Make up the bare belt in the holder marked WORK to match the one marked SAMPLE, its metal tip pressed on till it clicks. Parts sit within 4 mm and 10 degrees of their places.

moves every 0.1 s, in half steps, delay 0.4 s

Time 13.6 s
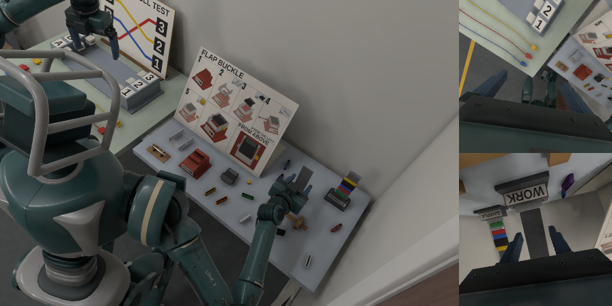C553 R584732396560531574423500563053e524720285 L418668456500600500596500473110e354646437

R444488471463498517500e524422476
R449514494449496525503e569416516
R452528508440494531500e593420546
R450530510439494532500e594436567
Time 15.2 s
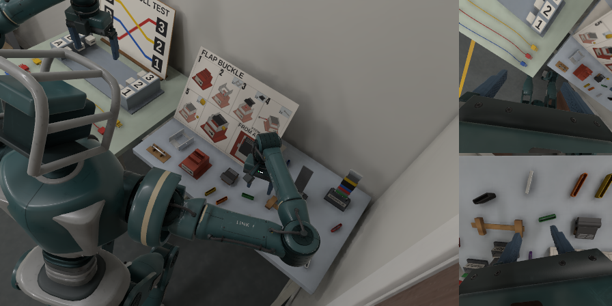C553 R546740390499598482407506537059e558679328 L418668456500600500596500473110e354646437

hold
hold
R501510499
R501524499
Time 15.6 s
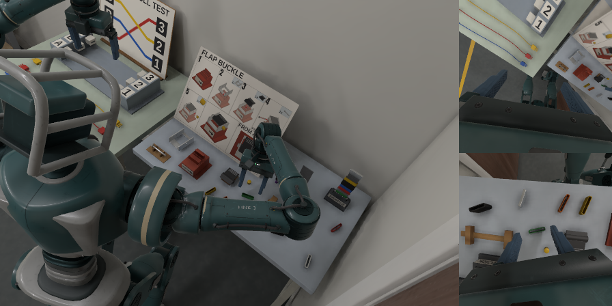C553 R542741390488593466406500534059e559678335 L418668456500600500596500473110e354646437

R501540499
R500550500
R501544499
R500530500500500500480
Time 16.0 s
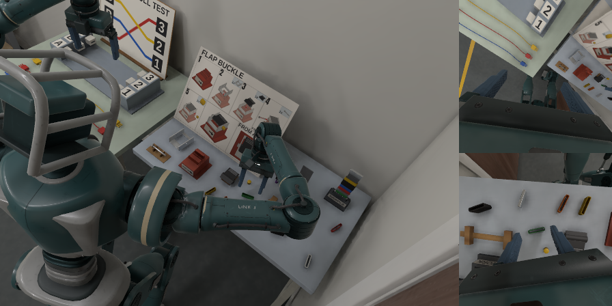C553 R542742390488593466406500534059e559679335 L418668456500600500596500473110e354646437

R500514500
R500506500
hold
hold
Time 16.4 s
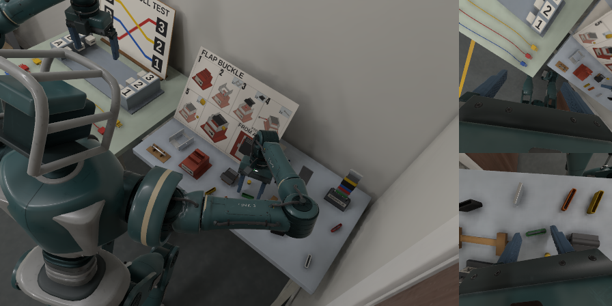C553 R542750390488593466406500534059e559680337 L418668456500600500596500473110e354646437

hold
R500500500500500500495
hold
hold
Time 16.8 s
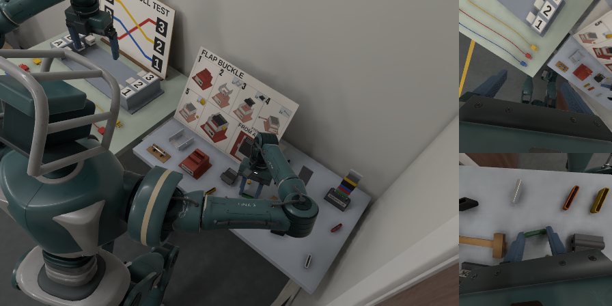C553 R542752390488593466406500534043e559680337 L418668456500600500596500473110e354646437

R500484500
R501466501
R504440501501510493500
R508426500502524487500
R514432500503542483500
R520452500504554479500
R523464500504562476500
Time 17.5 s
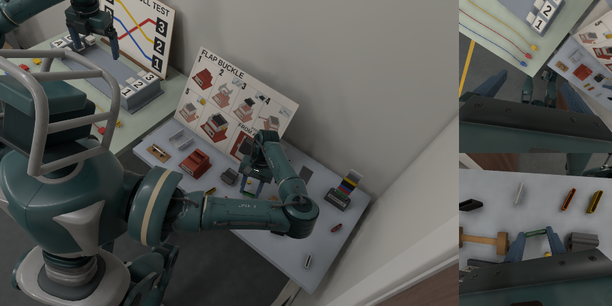C553 R542748390488593466406500535043e559680337 L418668456500600500596500473110e354646437

R524468502504562476500
R524468502506562477500
R524466502509564477500
R523466500509564480500
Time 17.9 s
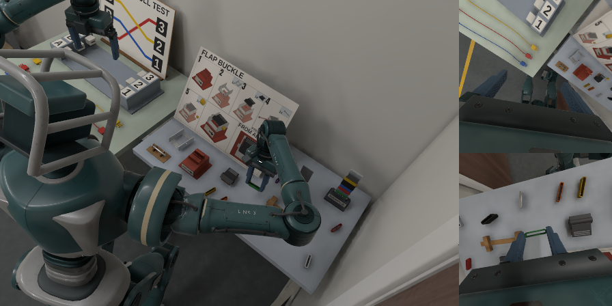C553 R546734390492596474427512567043e558679330 L418668456500600500596500473110e354646437

R523466500510562482500
R523466500510564482500
R523466500510564485500
R523468500511564486500
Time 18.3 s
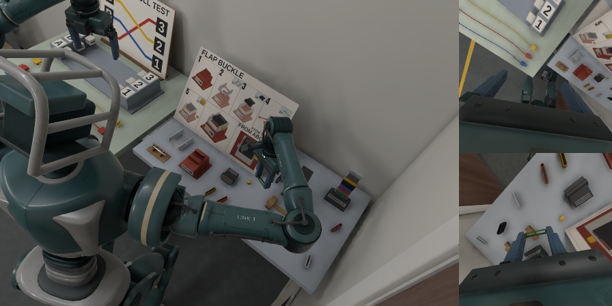C553 R551727391496598482467516593043e558679326 L418668456500600500596500473110e354646437

R524468502513564487500
R524472502514564489500
R523474500513564490500
R523476500514564492500
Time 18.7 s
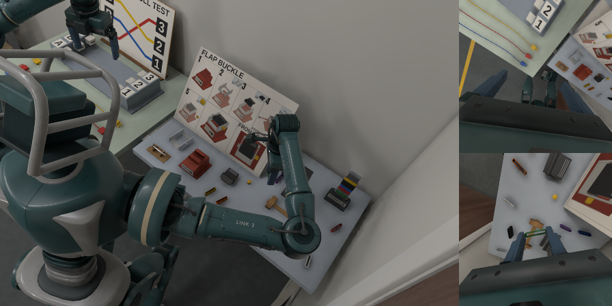C553 R556720391501600490514509599043e557679322 L418668456500600500596500473110e354646437

R523478500516564493500
R524480502517566494500
R524482502517564494500e497510486
R523484500518564496500e496514487 Le500504500
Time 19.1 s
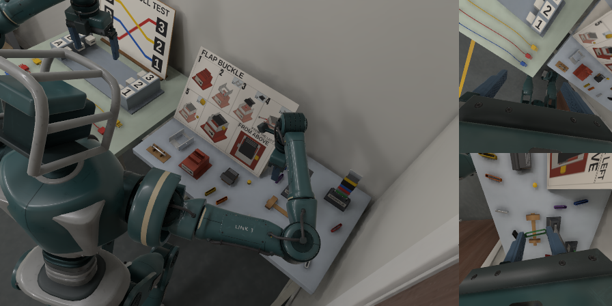C553 R560714391506600499557498582043e557680319 L418668456500600500596500473110e354646437

R523484500520564497500e494512486
R521484502520564500500e496506487
R523488500518564502500e494508486
R523486500521564502500e496508490
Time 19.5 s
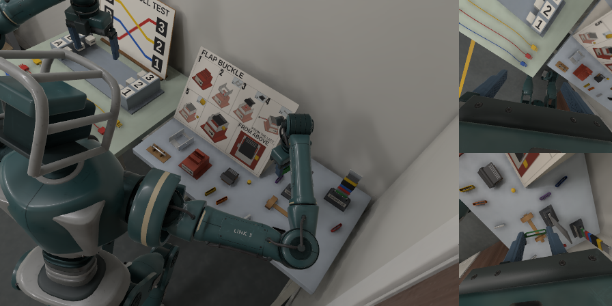C553 R565711391510599507585488551043e556681317 L418669456500600500596500473110e354647437

R523484500523562503500e494510486
R523484500523562506500e496510490
R524484502523562506500
R525486500524560507500
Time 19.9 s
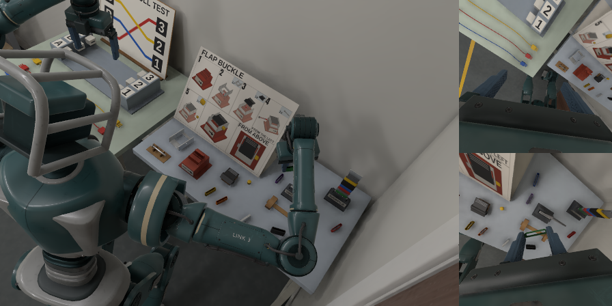C553 R570707391516597516599484498043e555683313 L418668456500600500596500473110e354647437

R527490499523556509500
R528504497516538507500
R528514497507518501500
R517512497503506500500
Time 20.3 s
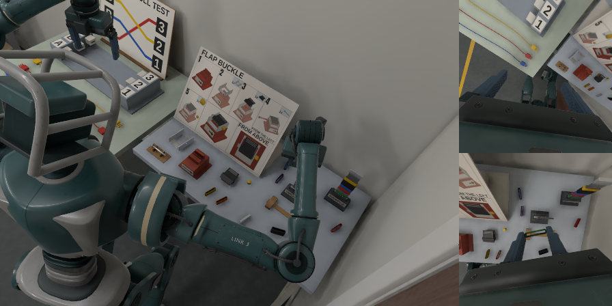C553 R574704391520595524591491458043e554685311 L418668457500600500596500473110e354647437

R507504499
hold
hold
R507504510
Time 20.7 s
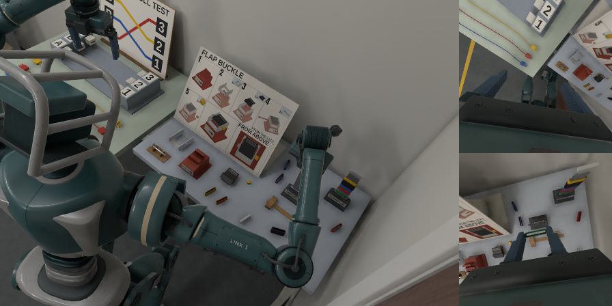C553 R580705391522593528578500438043e553686309 L418668456500600500596500473110e354647437

R513510518
R513514518
R510514510
R506510506
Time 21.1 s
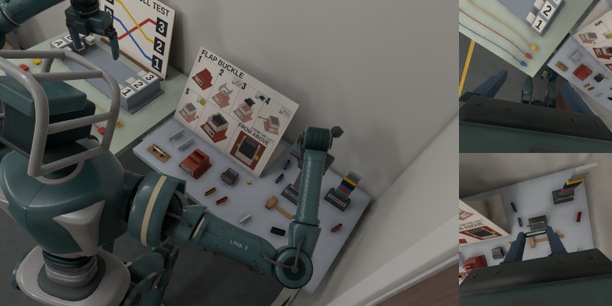C553 R581705391522593528578500438043e553686309 L418668456500600500596500473110e354647437

R501510501
R499512501
R500516500
R500522500
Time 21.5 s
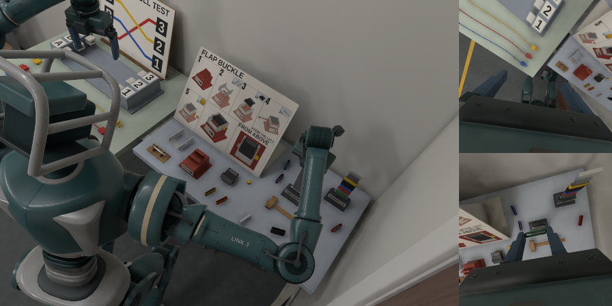C553 R583708394522593528578500438043e554685311 L418668456500600500596500473110e354647437

R499532499
R499544499
R501554499e493514487
R501562499
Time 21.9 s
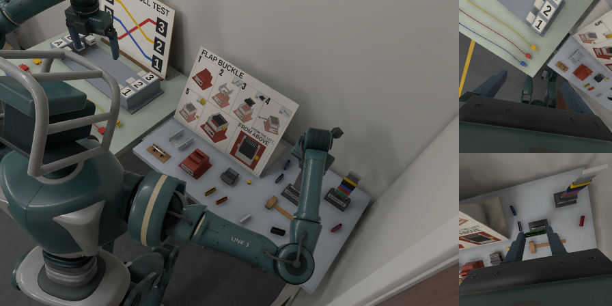C553 R583711394522593528578500438043e554686310 L418668456500600500596500473110e354647437

R500566500
R499568499
R499564499
R500558500
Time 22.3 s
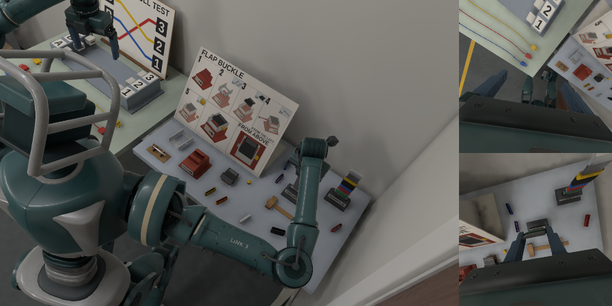C553 R583720394522593528578500438043e553687308 L418668456500600500596500473110e354647437

R500552500
R500538500
R500524500500500500516
R500512500
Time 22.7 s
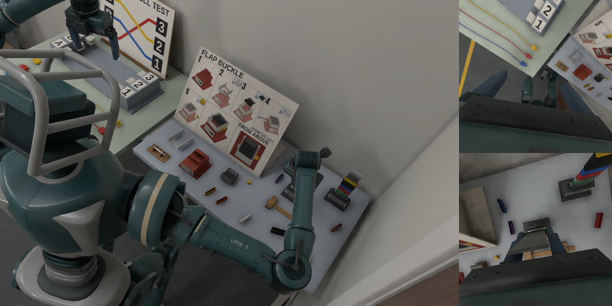C553 R583736394522593528578500438043e552688306 L418668456500600500596500473110e354647437

hold
hold
R500500500
hold
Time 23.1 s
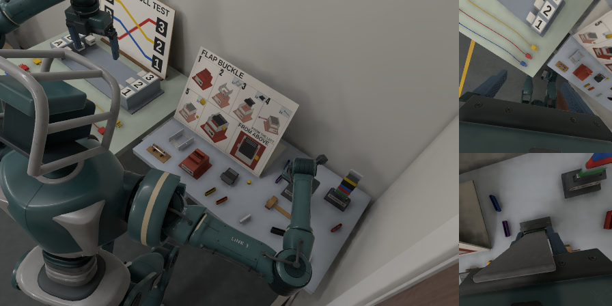C553 R583742394522593528578500438054e552687306 L418668456500600500596500473110e354647437

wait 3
R492492489e493512487
R482482476500502500500e485522473
R475470449499512501500
R472466426497524503500
R489476412496542504500
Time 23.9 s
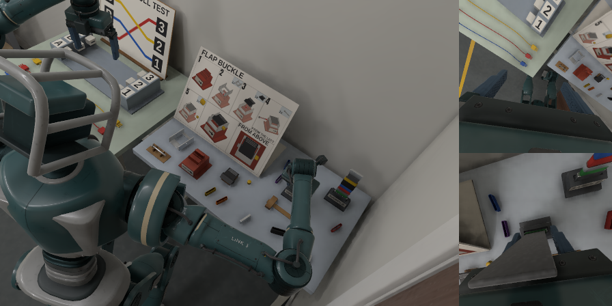C553 R583742394522593528578500438059e552687306 L418668456500600500596500473110e354647437

R508488411494558506500
R520494412493568504500e476514470
R520494412493570501503e478516474
R520494412496568499500e475512472
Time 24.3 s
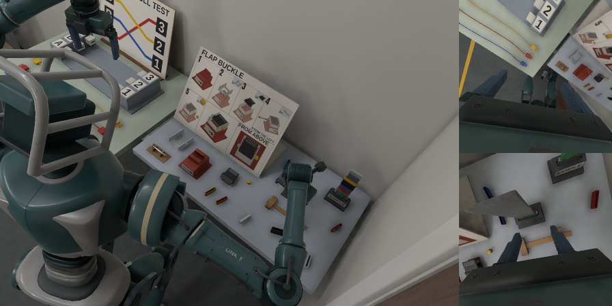C553 R578735380525594523567500426059e545693295 L418668456500600500596500473110e354647437

R520496412496568496500e475510472
R520502412497568491500e473510473
R520508415497566489500e472510472
R519518420499562487500e470510473
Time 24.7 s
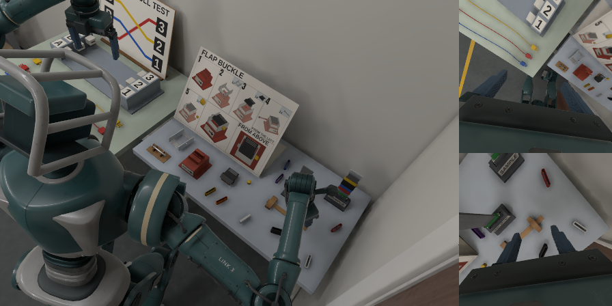C553 R582734361531595506524499403062e539696289 L418668456500600500596500473110e354647437

R517528427500554486500e470512476
R512530446500538489500
R507526468500524494500
R503512486500512497500
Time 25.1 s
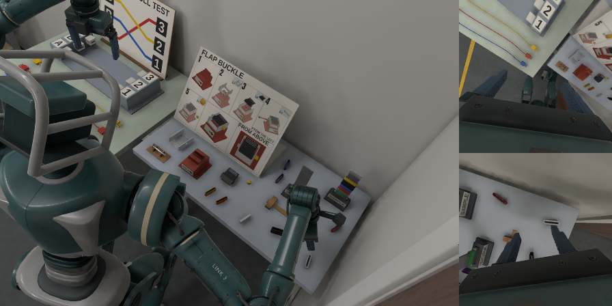C553 R586735345535593491481498402062e535698284 L418668456500600500596500473110e354647437

hold
R500500500
hold
R500502500
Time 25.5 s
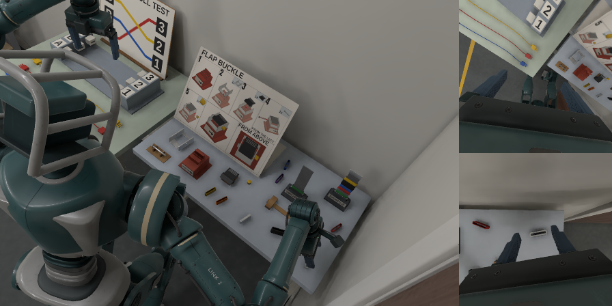C553 R588741336538591482457500410062e530700280 L418668456500600500596500473110e354647437

R499512501
R499524501
R499540501
R499550501e496508499
R499544501e497508500
R499530501e497508500
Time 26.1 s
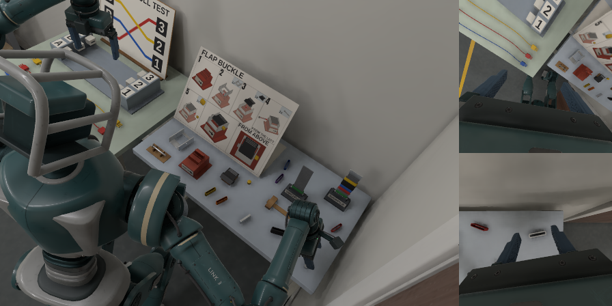C553 R588743335538591482456500410062e530700280 L418668456500600500596500473110e354647437

R500514500
hold
hold
R500500500500500500480
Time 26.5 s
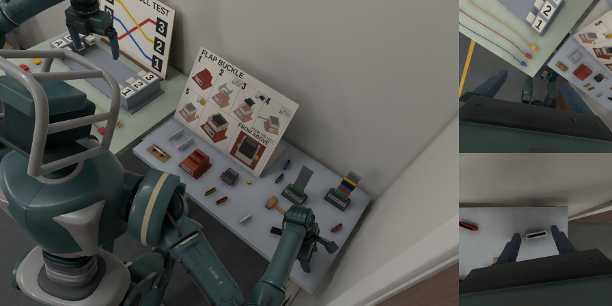C553 R588752336538591482456500410062e530701280 L419668456500600500596500473110e354647437

hold
R500502500
hold
hold
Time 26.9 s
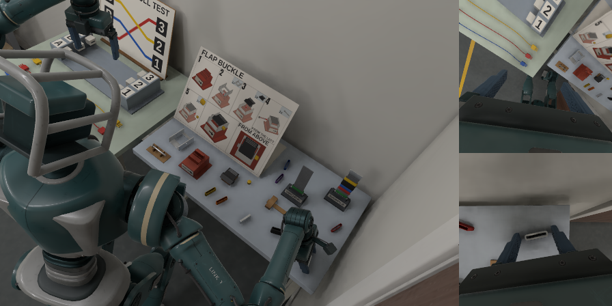C553 R588753336538591482457500410062e530701280 L418668456500600500596500473110e354647437

hold
R500502500500500500495
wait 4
R500484500
R500464503500498500500
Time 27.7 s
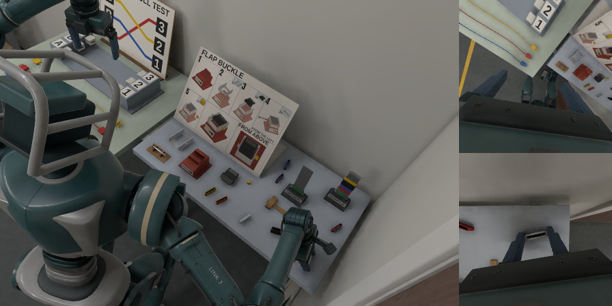C553 R588753336538591482456500410046e530701280 L418668456500600500596500473110e354647437

R498432516500490503500e508490503
R497408531500478506500e518490513
R494402559501458510500e531484523
R492406581501442513500e544468533
R491410593501432510500e548460540
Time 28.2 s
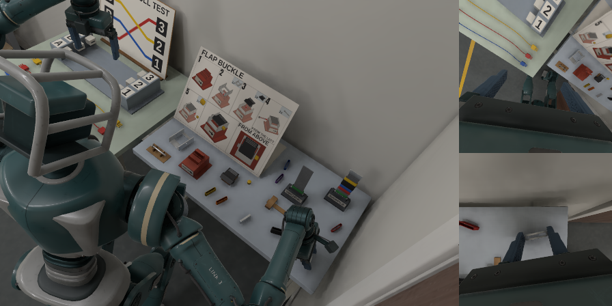C553 R588748336538591482458500409046e530700280 L418668456500600500596500473110e354647437

R489416598501430507500
R491428596504430504500
R491436596504430501500
R491444596506430497500
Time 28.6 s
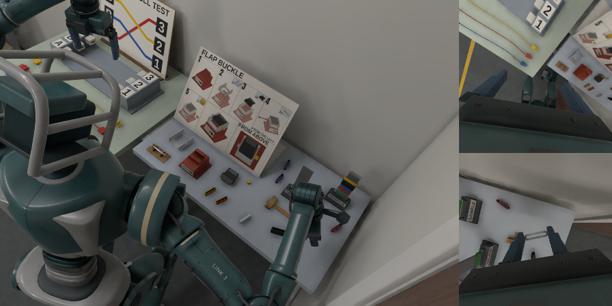C553 R586727349536593495490499401046e536696284 L418668456500600500596500473110e354647437

R489452595507432493500e529488544
R489462592507434490500e527492544
R491472585507442490500
R492492566504462493500
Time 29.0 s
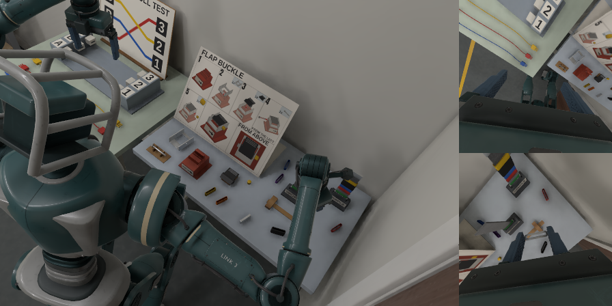C553 R584711372530594517546501411046e547689297 L418668456500600500596500473110e354647437

R495508544503482497500
R498510521
R499504507
hold
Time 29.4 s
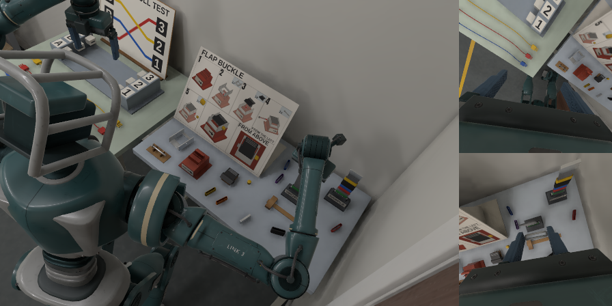C553 R582705389526591532577500436046e552686305 L418668457500600500596500473110e354647437

hold
R501500499
hold
R504500504
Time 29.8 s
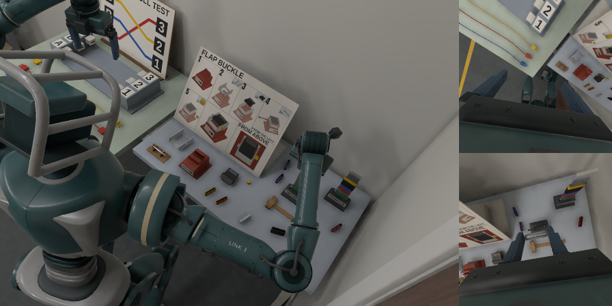C553 R581706392526591533579500438046e552686306 L418668456500600500596500473110e354647437

R510502510
R511506514
R511506511
R507506507
R503508503
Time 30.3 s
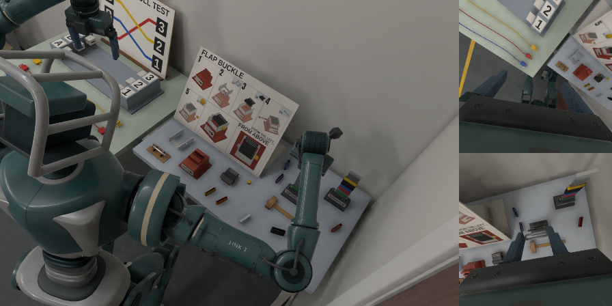C553 R582706393526591533578501438046e552685306 L418668456500600500596500473110e354647437

R500510500
R499514499
R499520499
R500528500
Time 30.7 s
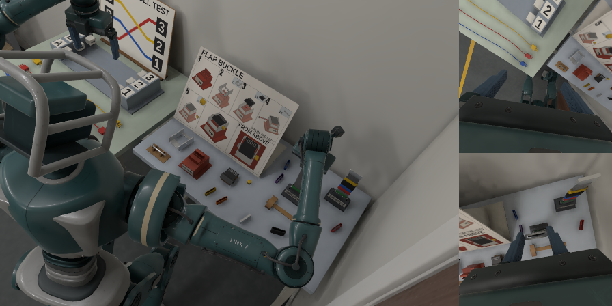C553 R584708395526591533578500438046e553685308 L418668456500600500596500473110e354647437

R500542500
R500556500
R500566500
R499572499
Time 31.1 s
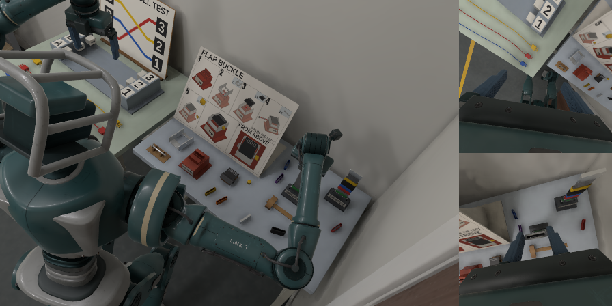C553 R584712395526591533578500438046e552685307 L418668456500600500596500473110e354647437

R500572497e494506491
R500566497e496508493
R500552500
R500536500
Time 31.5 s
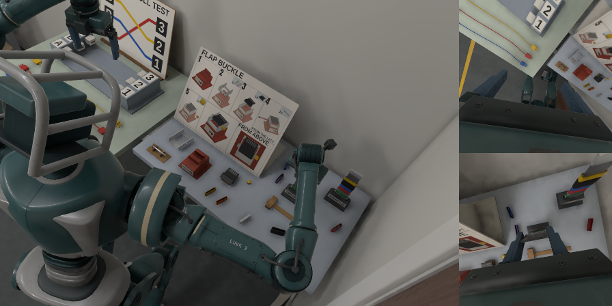C553 R584725395526591533578500438046e551685304 L418668456500600500596500473110e354647437

R500520500500500500516
hold
R500502500
hold
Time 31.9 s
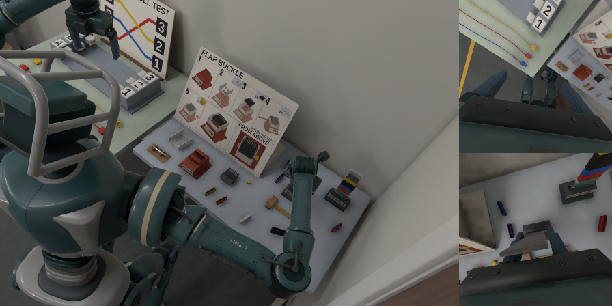C553 R584736395526591533578501438046e551686303 L418668456500600500596500473110e354647437

hold
hold
hold
hold
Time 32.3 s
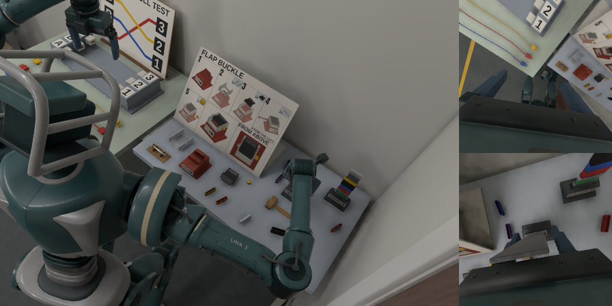C553 R584738395526591533578501438062e551686304 L418668456500600500596500473110e354647437

R492492489
R482482473500500500495
R471470445500502500500
R469464418500506500482e451526428
R482470394500512500500
R502482380500516500480
R528498377499520501500e430520432
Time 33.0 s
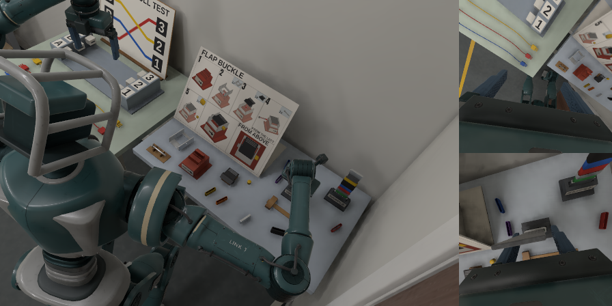C553 R581735391526591533578500438057e547687298 L418668457500600500596500473110e354647437

R553508391497522500491e449518457
R585522438500522500500e493506496
R609534485500522500500e535492530
R613540518499520499500e559486554
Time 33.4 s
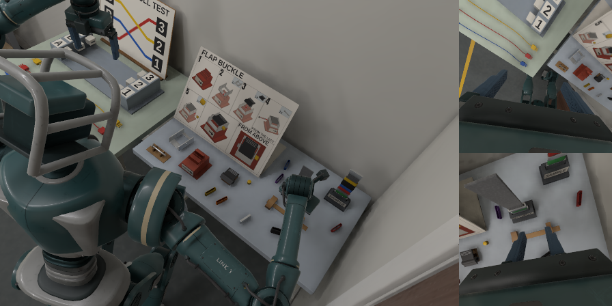C553 R579730368529591531572501431029e533692281 L418668456500600500596500473110e354647437

R604538529499516499500e560486561
R578528527500510497500e546490553
R551518520500508497500e528492534
R524508510e513494516
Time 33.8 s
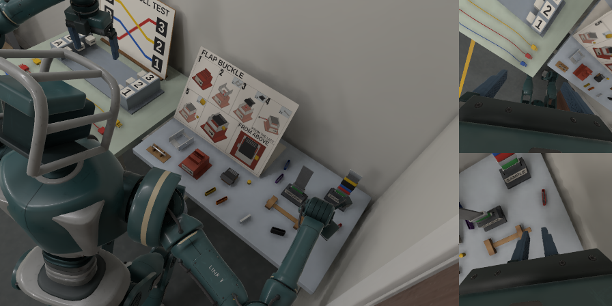C553 R598736358533591526561501420025e537692285 L418668456500600500596500473110e354647437

Re506502509
R501500501500500500500
hold
R500500500
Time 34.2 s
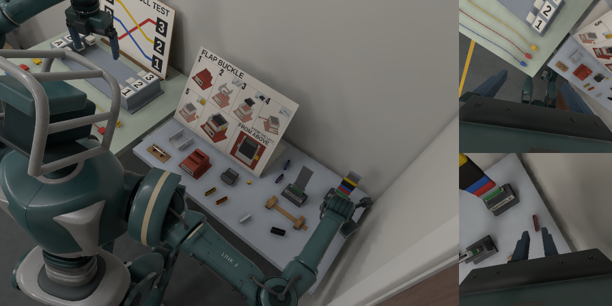C553 R611741362535591523555500416025e543690292 L419668456500600500596500473110e354647437

R500502500
R500510500
R501522501
R503540503
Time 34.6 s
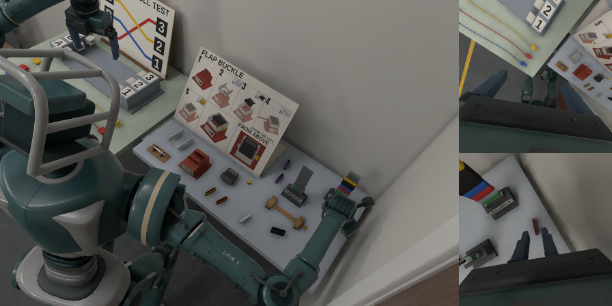C553 R612741363535591523554500416025e544691293 L418668456500600500596500473110e354646437

R506550506
R504544504
R503528503500500500482
R501514501
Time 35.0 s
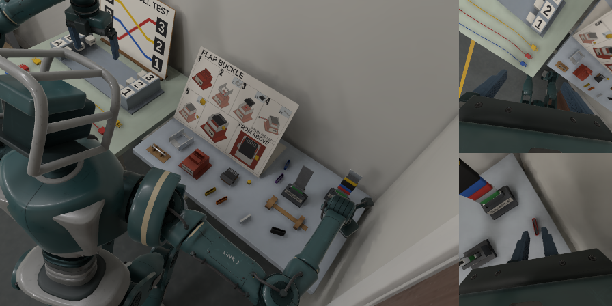C553 R613744363536591523554500416025e544690293 L418668456500600500596500473110e354646437

R501506501
hold
hold
hold
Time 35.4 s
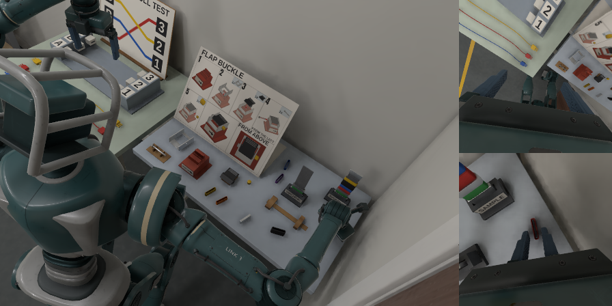C553 R614752364535591523554500416018e546690295 L418668456500600500596500473110e354646437

hold
R500484500
R497464500500498500500
R486434497496488501500e493506490
R469414491491474506500e487504482
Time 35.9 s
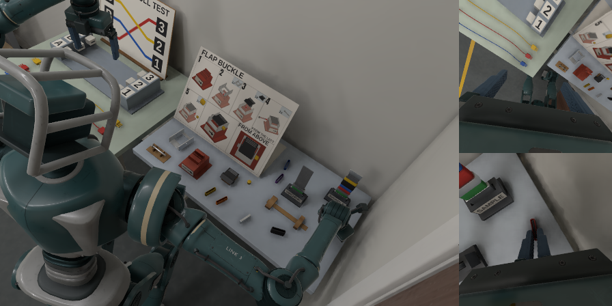C553 R614752364536591523554500416008e546690295 L418668456500600500596500473110e354646437

R448414487487456507500e485502479
R429426483483440508500e482498476
R418432480484432510500e483502480
R418436480487430510500
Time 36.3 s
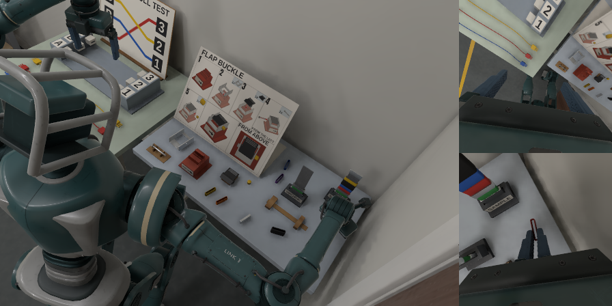C553 R610740363532592524562499421008e544690293 L418668456500600500596500473110e354647437

R425436487491428511500
R436442495493428510500
R455446514497428508500e520494523
R472454531501428510500e531490537
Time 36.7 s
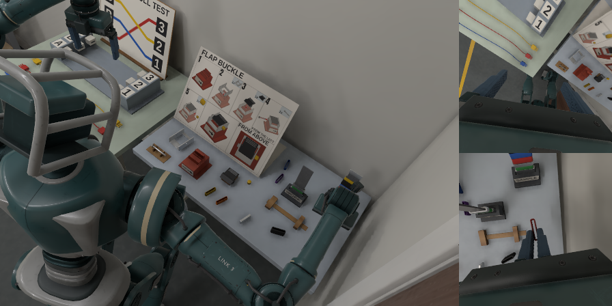C553 R595725359516596525590496457008e540690288 L418668456500600500596500473110e354646437

R491460548504428510500e543486558
R507466561507430510500
R515468569511430509500
R518472572513430507500
